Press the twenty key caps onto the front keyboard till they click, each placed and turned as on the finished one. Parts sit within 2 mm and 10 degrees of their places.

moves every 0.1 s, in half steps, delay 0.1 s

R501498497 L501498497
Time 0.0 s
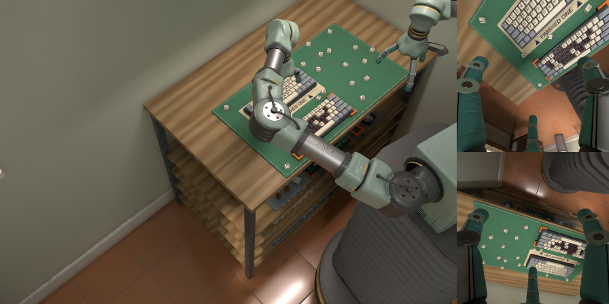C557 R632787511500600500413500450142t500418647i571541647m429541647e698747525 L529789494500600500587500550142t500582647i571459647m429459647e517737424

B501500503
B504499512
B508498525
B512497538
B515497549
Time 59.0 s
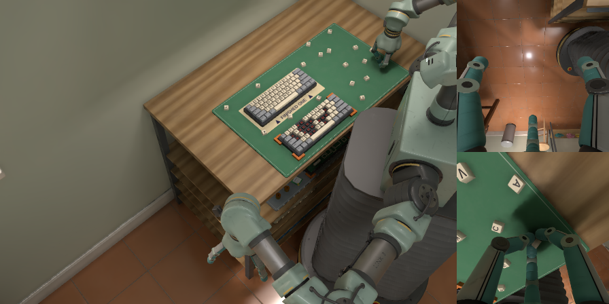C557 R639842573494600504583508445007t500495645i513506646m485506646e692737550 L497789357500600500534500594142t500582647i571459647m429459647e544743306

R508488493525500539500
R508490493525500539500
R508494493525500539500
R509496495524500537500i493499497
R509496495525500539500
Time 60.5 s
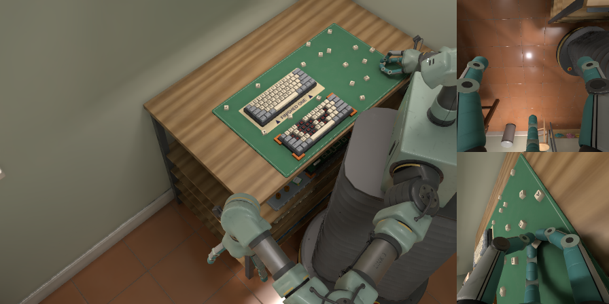C557 R641843571426547549539588474007t500495645i514506646m485506646e724770506 L497789357500600500534500594142t500582647i571459647m429459647e544744307

Ri492499497
hold
hold
Ri496499499m504499499
Rt500499500i500499500m501500500
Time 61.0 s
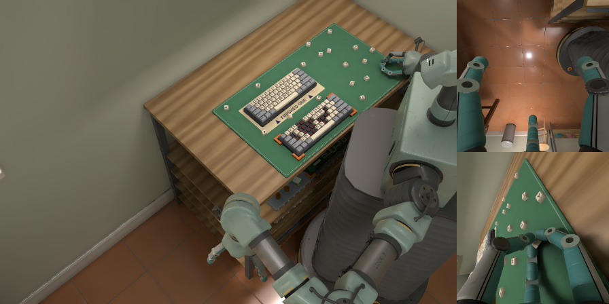C557 R641842571426545549538589475008t500495645i514506646m485507646e724770506 L497789357500600500534500594142t500582647i571459647m429459647e544744307

Rt500498500i501501500m499501500
Rt500497500i502502499m498501499
Rt500496500i503503499m497502499
Rt500487501i507505500m493505500
Rt500486501i507505501m493505501
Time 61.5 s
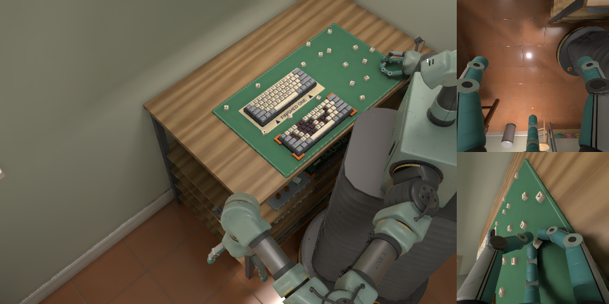C557 R641842571426545549538589475018t500489645i518509646m482509646e724770506 L497789357500600500534500594142t500582647i571459647m429459647e544744307

Rt500489501i503503501m497503501
Ri499501500m501500500
Rt500498500
Rt500499500i499500500
Rm501500500
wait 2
R502490499
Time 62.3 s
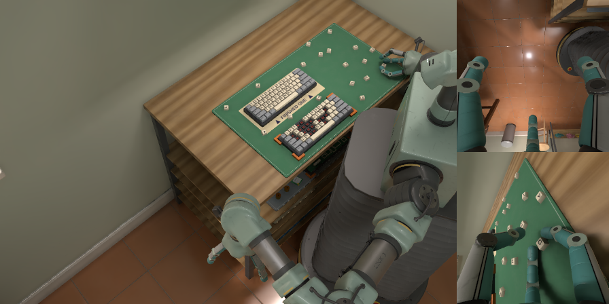C557 R641842571426545549538589475030t500478646i520512647m480511646e724770506 L497789357500600500534500594142t500582647i571459647m429459647e544744307

R502476499
R501462502497500495500
R499456503489502485500
R498454504480500470500
R493458504468500454500
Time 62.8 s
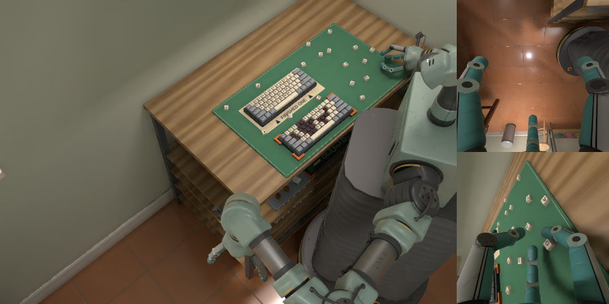C557 R641836571430554547544584470030t500478646i520512647m480511646e725762507 L497789357500600500534500594142t500582647i571459647m429459647e544744307

R491466505459500441500
R491474508454500432500
R489486509452500429500
R488494507452500429500
R487500505453500430500
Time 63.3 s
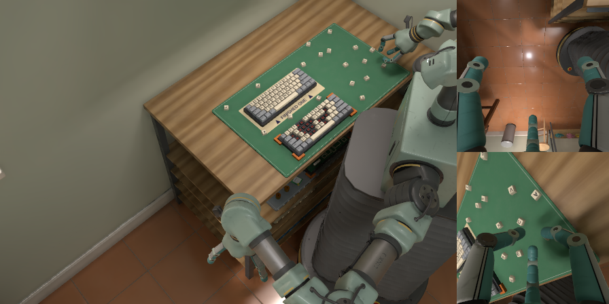C557 R640832573467592522576540449030t500478646i520512647m480511646e708735533 L497789357500600500534500594142t500582647i571459647m429459647e544744307

R489502504456500436500e380472612
R492502502465500448500e408502584
R497500499480500470500
hold
hold
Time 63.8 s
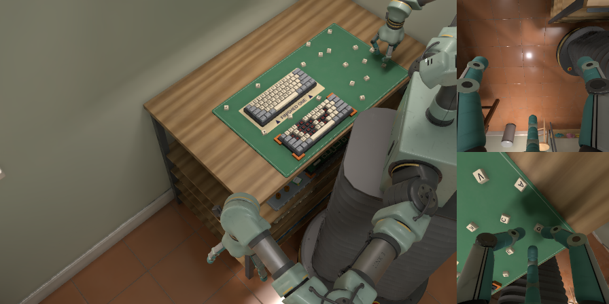C557 R639833573500600500583500445030t500478646i520512647m480511646e690732549 L497789357500600500534500594142t500582647i571459647m429459647e544744306

hold
hold
R500496500t500495500i503502500m497502500
hold
R502496499
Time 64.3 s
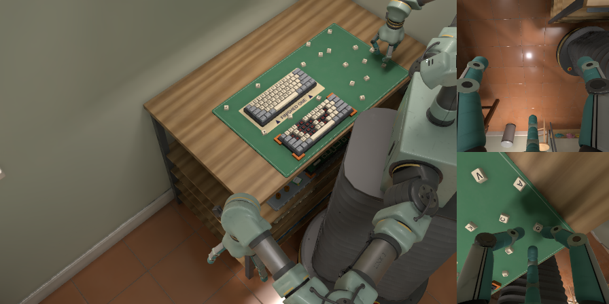C557 R639833573500600500583500445035t500474646i522513647m478513646e690732549 L497789357500600500534500594142t500582647i571459647m429459647e544744307

R505498497
R506514494
R506532494
R504544495
R503542498
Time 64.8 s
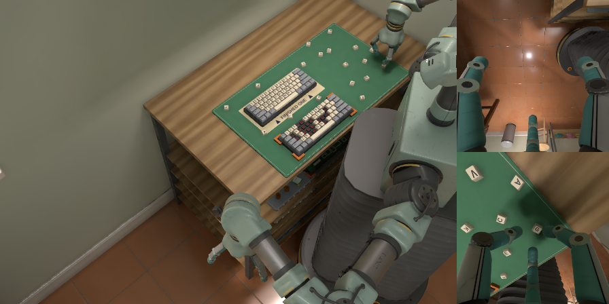C557 R640837572500600500583500445037t500473646i523513647m477513646e690733550 L497789357500600500534500594142t500582647i571459647m429459647e544744306

R503528498
hold
hold
R502498499
hold
R502500499t500503500i496498500m503498500
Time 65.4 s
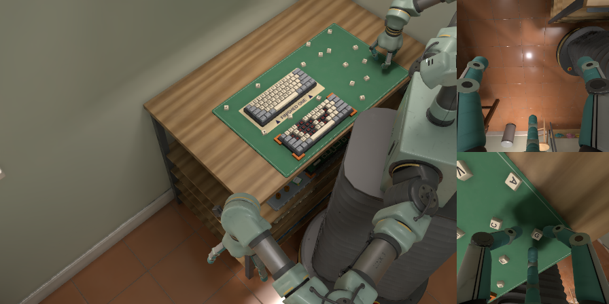C557 R640841572500600500583500445037t500473646i523513647m477513646e688735551 L497789357500600500534500594142t500582647i571459647m429459647e544744307

R502512499500502500500t500504500m504498500
R502524499t500504500i496497500
R502522499t500504500i496497500m504498500
R500512500t500504500i496497500m504498500
Rt500504500i495498500m504498500
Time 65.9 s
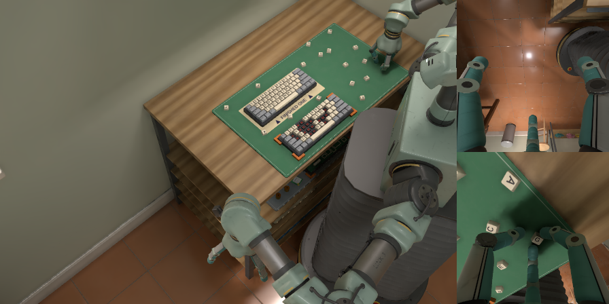C557 R640845572500600500583500444025t500479646i518510647m482510646e687737553 L497789357500600500534500594142t500582647i571459647m429459647e544744307

Rt500504500i495498500m504498500
Rt500504500i495497500m504498500
Rt500504500i495497499m504498500
Rt500504500i497498499m500499500
Rt500504500i499500499m500500499
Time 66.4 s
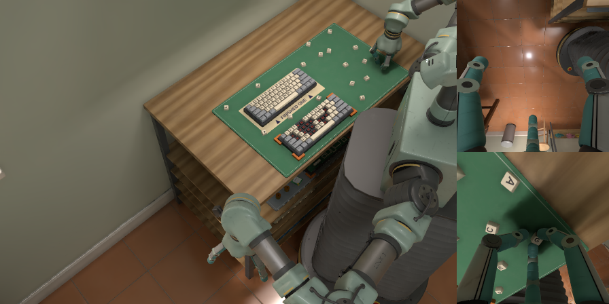C557 R640844572500600500583500444016t500485646i514508647m485508647e687737553 L497789357500600500534500594142t500582647i571459647m429459647e544744307

Rt500504500m500501499
Rt500504501m500501500
Rt500504500
R502494499t500505500
R501476497t500506500
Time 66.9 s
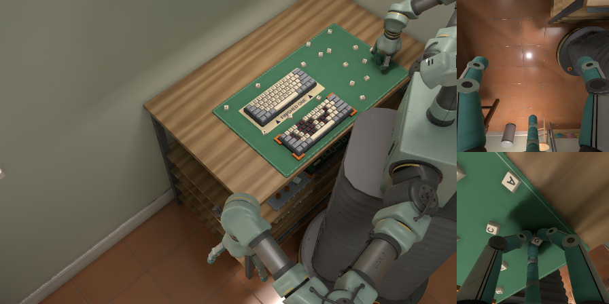C557 R640845572500600500583500444013t500491647i514508647m484509647e687737553 L497789357500600500534500594142t500582647i571459647m429459647e544744307

R496450493500498500500
R477432481500490500500t500501498i496498498m504498498
R456430463500480500500t500503497i493496496m508495496
R425450439500466500500
R403474420500456500500i493497497m507497497e458530536
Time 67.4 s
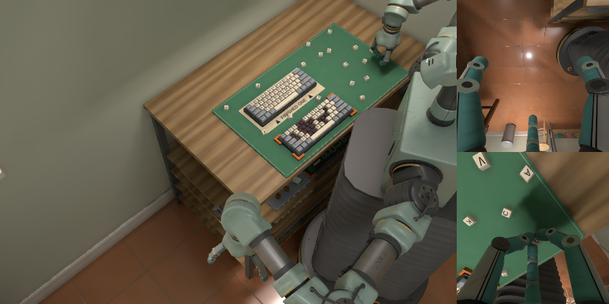C557 R633833567500600500588500453008t500495645i513507645m486507646e688732551 L497789357500600500534500594142t500582647i571459647m429459647e544744307

R387492406498450501500i494497498e442558552
R383498402498448501500
R383500399500448500500
R386498395500448500500
R387498393500446500500
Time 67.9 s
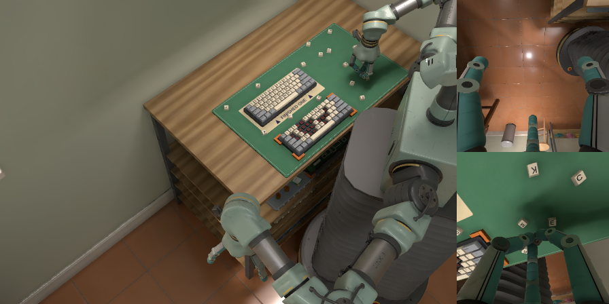C557 R608832545500600500599500490008t500495645i513506646m486507646e671749563 L497789357500600500534500594142t500582647i571459647m429459647e544744306

R390498390498446501500
R392498389498446501500e336650521
R393496388498448501500e319628503
R394496386500448500500i493498497e302600486
R397496382500448500500
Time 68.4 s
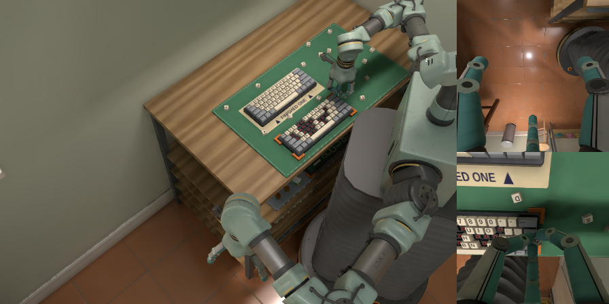C557 R584832522500600499595500530008t500495645i513506646m486507646e636779568 L497789357500600500534500594142t500582647i571459647m429459647e544744306

R400498380501446502500
R405498384501448502500i493497497m506497498
R420504398500454500500
R437510419500464500500
R461516449500478500500m507497497e432504466
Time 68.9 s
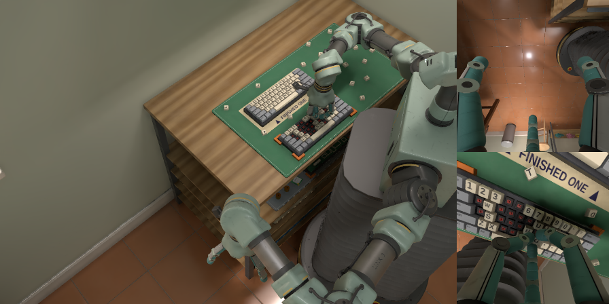C557 R564833498500600500579499562008t500494645i513506646m485507646e600787557 L497789357500600500534500594142t500582647i571459647m429459647e544744306

R481516472498488501500e467500482
R495512491
R501506497
hold
hold
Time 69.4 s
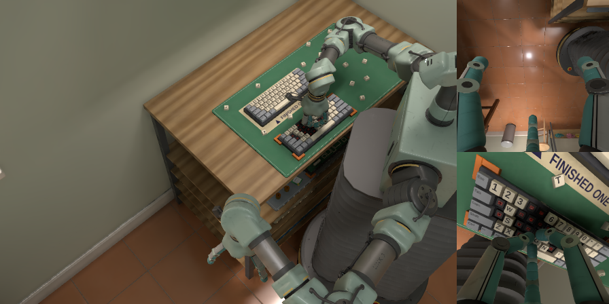C557 R561836494500600500575500566007t500494645i513506646m486507646e595787555 L497789357500600500534500594142t500582647i571459647m429459647e544744306

hold
hold
hold
R504498502
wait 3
R502502503500496500500
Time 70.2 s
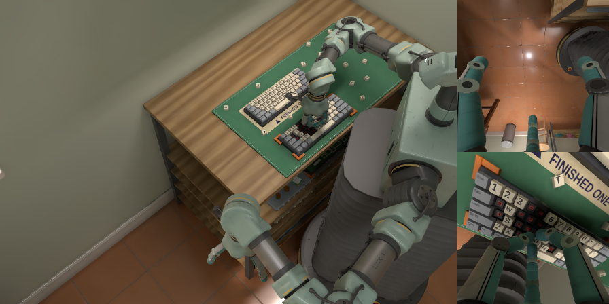C557 R561836494500600500575500566007t500494645i513506646m486507646e596787555 L497789357500600500534500594142t500582647i571459647m429459647e544744306

R502508503500492500500
R502510503
R503508501
R503504501501498502500
hold
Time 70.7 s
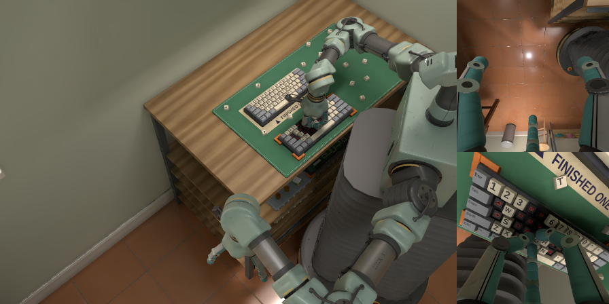C557 R561837495500600500573500569007t500494645i513506646m486507646e596788555 L497789357500600500534500594142t500582647i571459647m429459647e544744306

hold
R503498501500500500500
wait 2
R503500501
R503500501500502500500
hold
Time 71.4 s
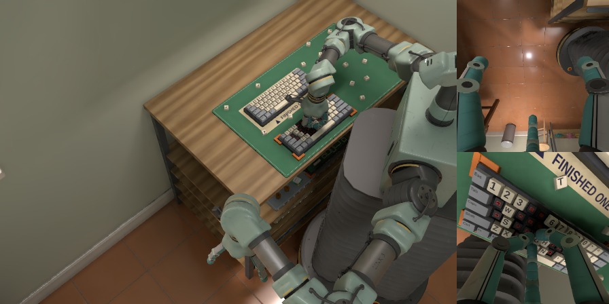C557 R561838495500600500573500569007t500494645i513506646m486507646e596788555 L497789357500600500534500594142t500582647i571459647m429459647e544744306

hold
hold
Rt500501500i497498499m503498499
Rt500501500i499500500m501500500
Rt500499500i501501500m499501500
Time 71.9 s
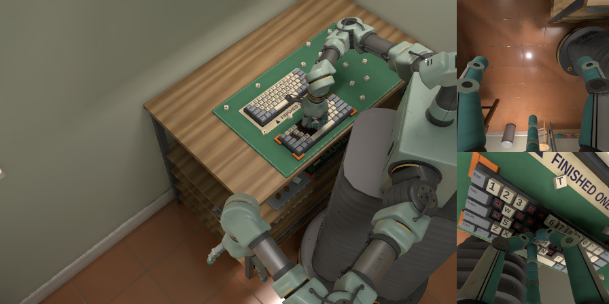C557 R561838495500600500573500568008t500494646i514506647m486507646e596788555 L497789357500600500534500594142t500582647i571459647m429459647e544744306

Rt500497499i502502499m497502500
Rt500496499i503502499m496502500
Rt500488500i506504499m492505500
R504498500t500489501i506504500m491506501
Rt500491501i502503501m490507502
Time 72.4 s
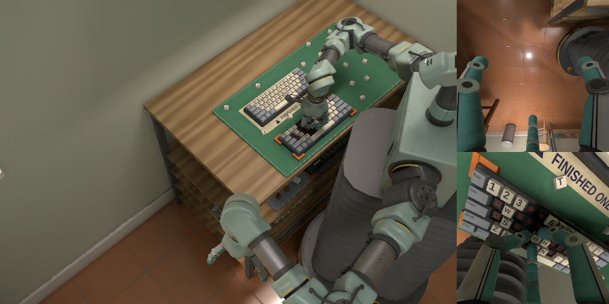C557 R561838495500600500573500568023t500483646i519510646m482509645e596788555 L497789357500600500534500594142t500582647i571459647m429459647e544744306

Ri499500501m491506502
Rm493506502
Ri498499500m494505502
Ri499500500
Rm496503502
hold
Rm497503502
Rm497503503
R503500501t500504500i496498500m502499501
R503496501m503498500
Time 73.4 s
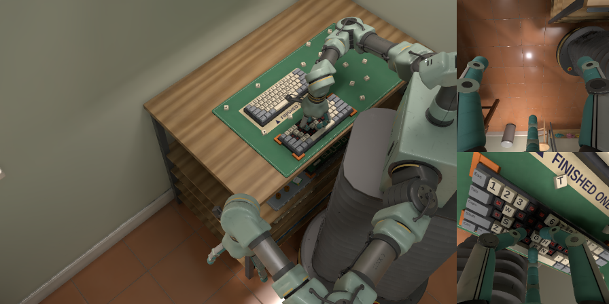C557 R561837495500600500573500568029t500480646i518510647m477514646e596787555 L497789357500600500534500594142t500582647i571459647m429459647e544744306

R505494504t500504500i496497500m504497500
R509492508t500504500i496497500m504497500
R513490511t500504500i496497500m504498500
Rt500504500i495498500m505498500
Rt500504500i495498500m505498500
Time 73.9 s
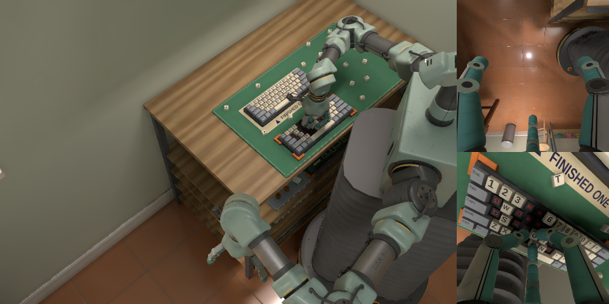C557 R563836496500600500573500568016t500486646i512507647m482511647e598786556 L497789357500600500534500594142t500582647i571459647m429459647e544744306

Rt500504500i495498500m504497500
R503500501t500504500i495497500m504497500
R503502501t500504500i495497500m504497500
R503508501t500504500m505497500
R503514501t500505500m505497500
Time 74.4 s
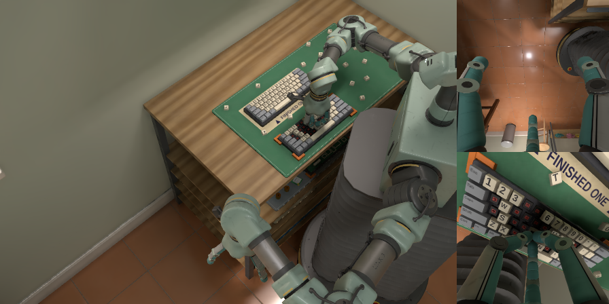C557 R563836496500600500573500568003t500492647i506504648m488507647e598787556 L497789357500600500534500594142t500582647i571459647m429459647e544744306

R503522501i498498499m505497500
R504532500t500502499m501499499
R504536500t500504497i494496497m506497497
Ri494496497
Rt500510495i488493494m512494494
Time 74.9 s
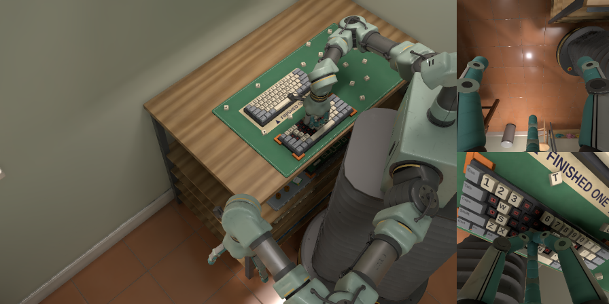C557 R563837496499600501573500568001t500492647i505504646m489505647e598787556 L498789357500600500534500594142t500582647i571459647m429459647e544744306

Ri487492493m513494493
Rt500512494i487492493m514493493
Ri487491492m514492492
R504522502t500509495i491492494m512493494
R504504502t500497498i503499499m502499498
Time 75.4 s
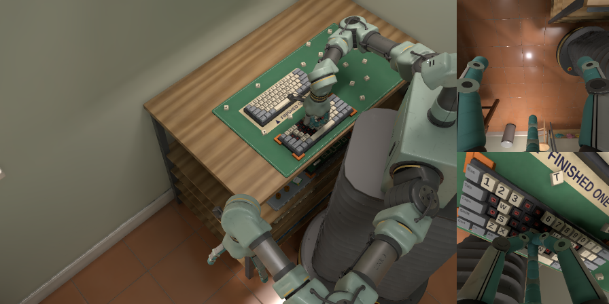C557 R563838496499600500573500568000t500493647i502504645m490506646e598787556 L497789357500600500534500594142t500582647i571459647m429459647e544744307

R502486508499496498500t500484499i516507501m491505500
R502466520500492500500t500482500i521510502m486508501
R502458543500480500500t500485501m486508502
R506468573501466502500m492505501
R506486605500454500500
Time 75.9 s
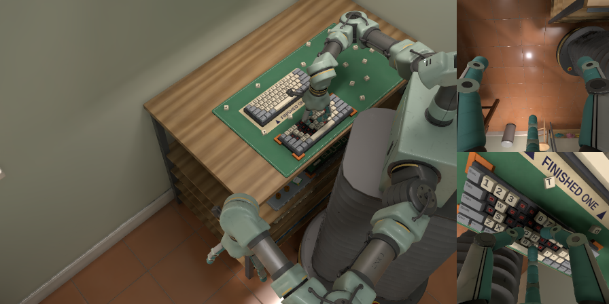C557 R563833502500600500566500575035t500474646i522513647m477513647e602781560 L497789357500600500534500594142t500582647i571459647m429459647e544744306

R506496629498444501500t500499500
R505500640498438501500
R504498646498436501500
R504498646501436502500
R504498646501436502500
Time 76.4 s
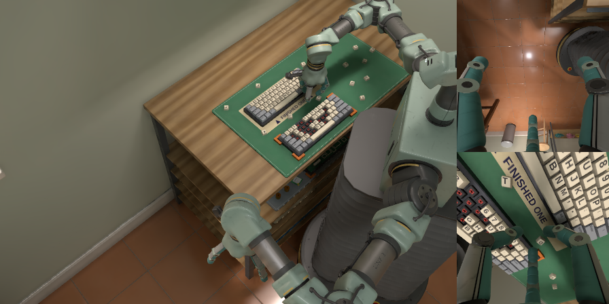C557 R563833532500600499527501596038t500473646i524513647m476514646e623771568 L497789357500600500534500594142t500582647i571459647m429459647e544744306

R506498645501434502500
R506498645500434500500
R504508639500436500500
R503526632501440502500
R503540609501450502500
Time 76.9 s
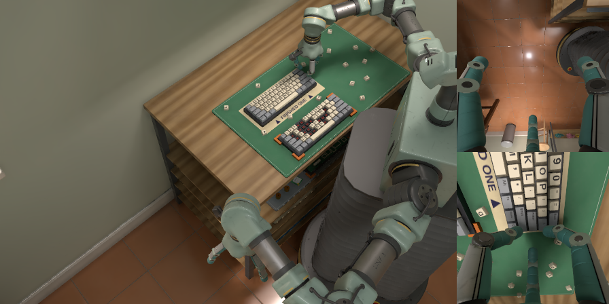C557 R564834563500600499480501598038t500473646i524513647m476514646e633766570 L497789357500600500534500594142t500582647i571459647m429459647e544744306

R505546580503462501500
R504536546503476501500
hold
R501506506
hold
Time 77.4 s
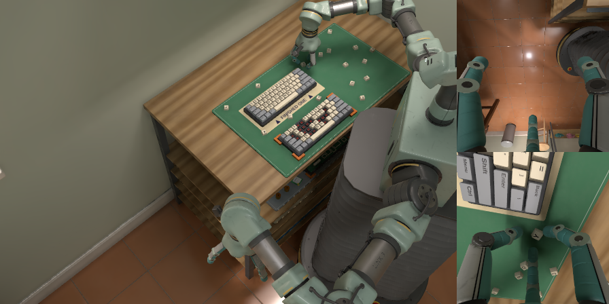C557 R564841574500600500462500593038t500473646i524513647m476514646e633768570 L497789357500600500534500594142t500582647i571459647m429459647e544744306

R502498499500500500500
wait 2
R501510497t500505500i495497500m504498500
R501522497500498500500
R501522497t500505500i495497500m504498500
Rt500505500i495497500m504497500
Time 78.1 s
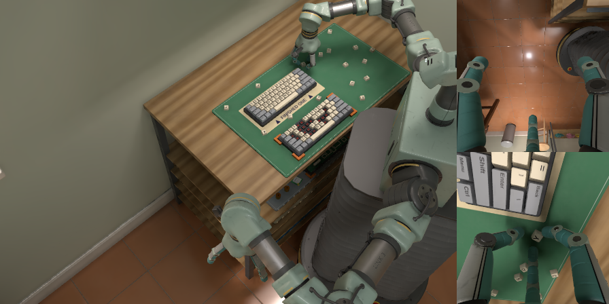C557 R564844574500600500462500592030t500477646i520511647m479512647e632769569 L497789357500600500534500594142t500582647i571459647m429459647e544744306

Rt500505500i495497500m504497500
Rt500505500i495497500m504497500
Rt500505500i494497499m504498500
Rt500505500i494497499m504498500
Rt500505500i494497499m504498500
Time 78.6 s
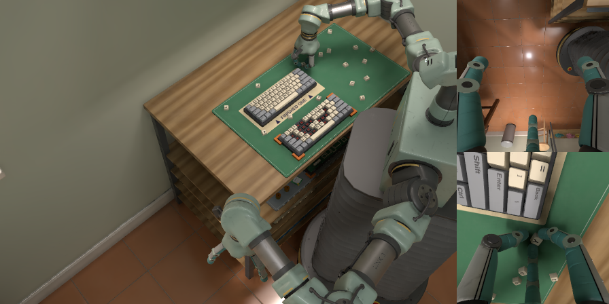C557 R563844574500600500462500592017t500485647i515508647m484509647e632769569 L497789357500600500534500594142t500582647i571459647m429459647e544744306

Rt500505500i499499500m501500500
Rt500505500i499500499m500500499
Rt500505500
Rt500505500
R503496498t500501499i496498499m503499499
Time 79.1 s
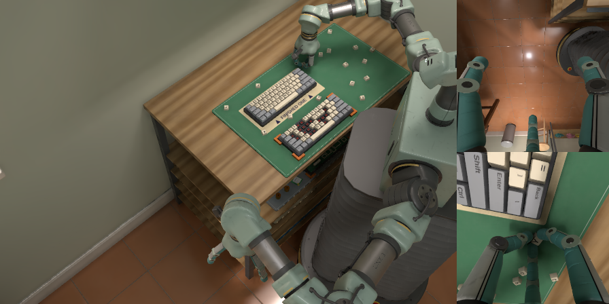C557 R564844574500600500462500592011t500493647i515508647m485508646e632769569 L497789357500600500534500594142t500582647i571459647m429459647e544744306

R503476498t500503497i492496496m507496497
R501452495500506500500t500503497i492495496m508496497
R500432484500518500500
R500428468500536500500i493497497
R499448447500558500500i493498497
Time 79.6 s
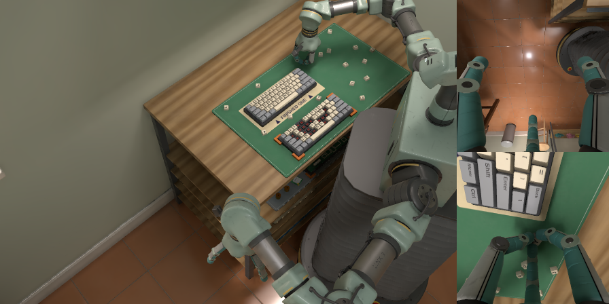C557 R564837572500600500467500594008t500494645i513506646m486507646e634766570 L497789357500600500534500594142t500582647i571459647m429459647e544744306

R499474431500578500500
R498492420500590500500
R498498418499594498500
R497498416499596498500
R498498418500598500500
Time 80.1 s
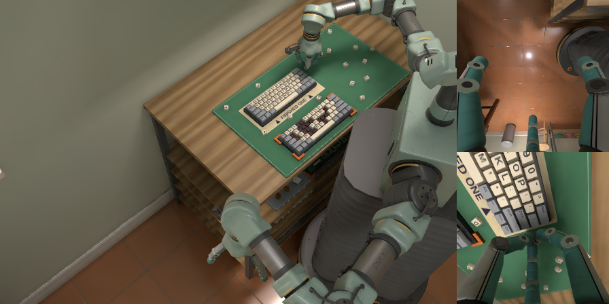C557 R563832557500600500526500596008t500494645i513507646m486507646e632768569 L497789357500600500534500594142t500582647i571459647m429459647e544744306

R499498415500598500500t500502499
R499498415500598500500
R497498416500598500500
R497498416499598498500
R497498416500598500500
